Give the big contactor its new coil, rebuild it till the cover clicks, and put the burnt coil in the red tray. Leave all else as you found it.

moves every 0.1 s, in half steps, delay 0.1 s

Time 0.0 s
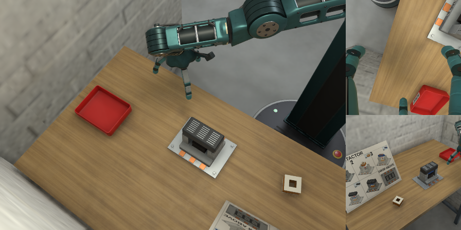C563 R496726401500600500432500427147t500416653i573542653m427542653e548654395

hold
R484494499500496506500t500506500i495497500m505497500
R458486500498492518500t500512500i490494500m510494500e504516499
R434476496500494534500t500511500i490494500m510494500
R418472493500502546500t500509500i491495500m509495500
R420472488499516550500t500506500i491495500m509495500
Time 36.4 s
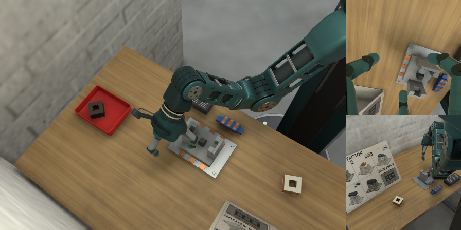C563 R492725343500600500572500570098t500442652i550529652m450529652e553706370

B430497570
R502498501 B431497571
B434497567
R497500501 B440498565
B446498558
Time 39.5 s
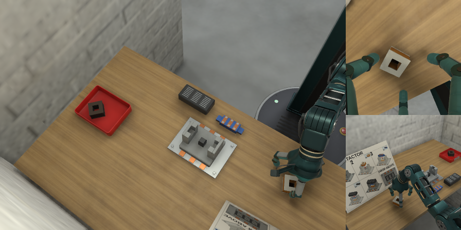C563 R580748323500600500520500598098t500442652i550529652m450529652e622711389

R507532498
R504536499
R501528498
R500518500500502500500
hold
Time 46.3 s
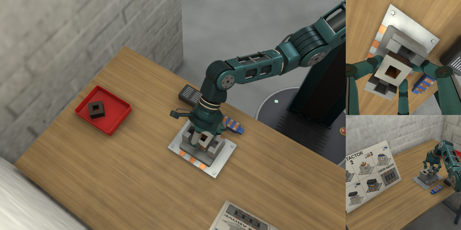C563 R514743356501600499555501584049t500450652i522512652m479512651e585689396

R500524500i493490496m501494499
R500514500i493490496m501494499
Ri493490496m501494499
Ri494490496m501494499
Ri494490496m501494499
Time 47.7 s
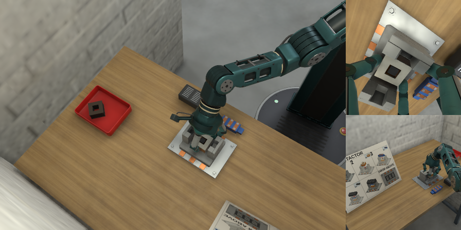C563 R515747356501600498555501584056t500446653i524514652m476514651e585689396

R501422503t500487500i534520497m477513501
R510414507t500506500i507504500m496503500
R536450526t500517500
R562502544503502499500t500518500i487492502m504498500
R577540556t500507500i494497501
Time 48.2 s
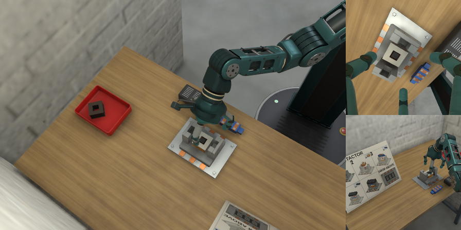C563 R517731358500600498555502584095t500441653i551529652m456525653e586691397

R576550557502502501500t500502499i494497500m507496499
R575556555502502501500i499499500m502499500
R569558549502502501500t500501500i498499500
R546556533t500506500i493496499m505497499
R524550518501502498500t500502500i498499500m499501500
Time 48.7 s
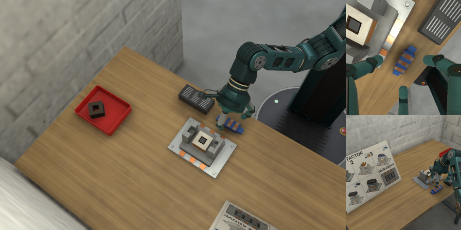C563 R536743372499600499556501583080t500450652i543525652m461523653e605709407

R508532507t500502500i497498500m502499500
Ri501501500m497502500
Rm498501500
hold
R500502500
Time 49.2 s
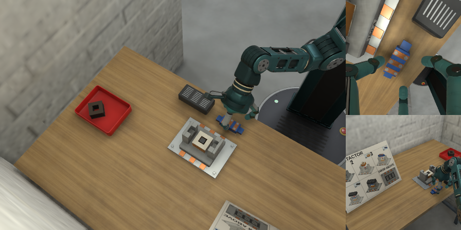C563 R539750375500600500557500582076t500453652i540523652m460523652e609712409

R501514498502500501500
R499528497
R501532498
R500528500
R500516500
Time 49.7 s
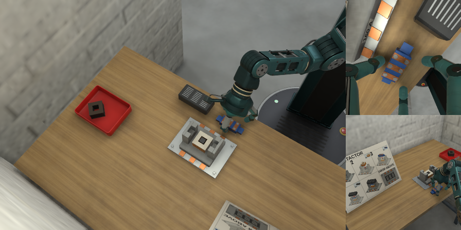C563 R539755375500600501557500582076t500453652i540523652m460523652e610712409

hold
hold
R502500501t500503500i498499500m502499500
Rt500505500i496498500m504498500
Rt500505500
Rt500505500i496498500m504498500
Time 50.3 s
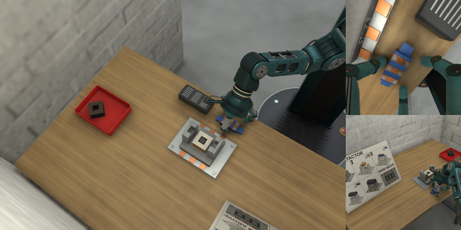C563 R539756375500600501557500582071t500456652i538522652m462522652e611713409

Rt500505500i496498500m504498500
Rt500505500i496498500m504498500
Rt500499500i496498500m504498500
Rt500498500i496498500m504498500
Ri496498500m504498500
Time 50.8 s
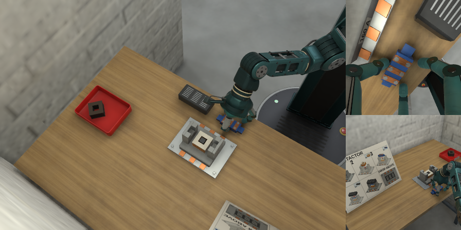C563 R539756375500600501557500582060t500461652i533519652m467519652e611713409

Ri496498500m504498500
Ri496498500m504498500
Ri496498500m504498500
Ri496498500m504498500
Ri496498500m504498500
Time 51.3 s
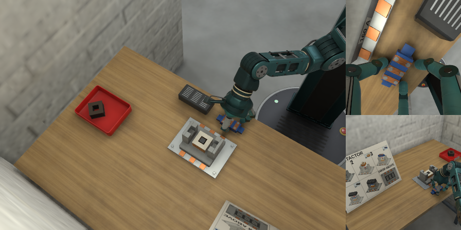C563 R539756375500600501557500582053t500459652i528516652m473516652e611713409

Ri496498500m504498500
Ri496498500m504498500
Ri496498500m504498500
Ri496498500m504498500
Ri496498500m504498500
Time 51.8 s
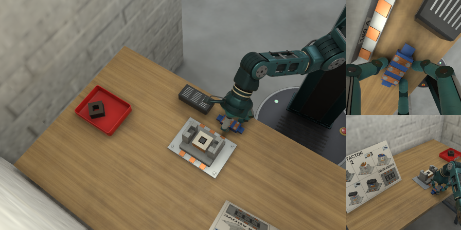C563 R539756375500600501557500582044t500459652i522513652m478513652e611713409

Ri496498500m504498500
Ri496498500m504498500
Ri496498500m504498500
Ri496498500m504498500
Ri496498500m504498500
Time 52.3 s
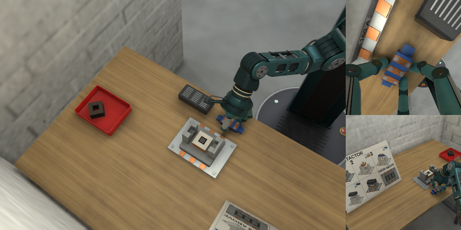C563 R539756375500600501557500582036t500459652i517510652m484510652e611713409

Ri496498500m504497500
Ri496498500m505497500
Ri496498500m505497500
Ri496498500m505497500
Ri496497500m503498500
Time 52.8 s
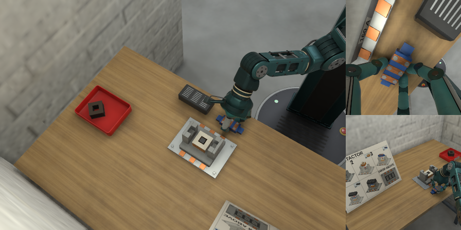C563 R539756375500600501557500582028t500459652i512507653m489506653e611713409

Ri495497500m500500499
Ri495497500
Ri495497499
Rt500502500i497498498m504498499
Rt500506499i493496495m508495497
